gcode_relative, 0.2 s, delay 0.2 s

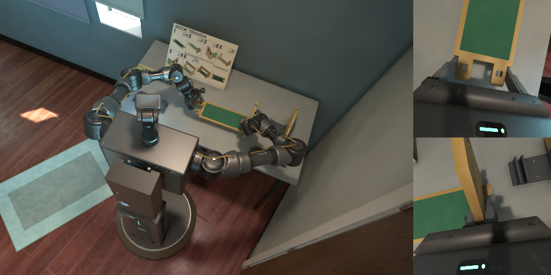R 535 -378 80, 61 -4 -79, -4 -100 3, 12. L 545 -72 50, -2 -54 -84, -100 2 0, 97. Base. Camera -431 -278 1569, 47 6 -88, 32 -94 10

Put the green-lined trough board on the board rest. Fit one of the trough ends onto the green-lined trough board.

T1 G91 G1 X0.0 Y-1.6 Z0.0 A0.0 B0.0 C0.0 S0.0
T2 G91 G1 X0.0 Y0.0 Z0.0 A0.0 B0.0 C0.0 S86.5
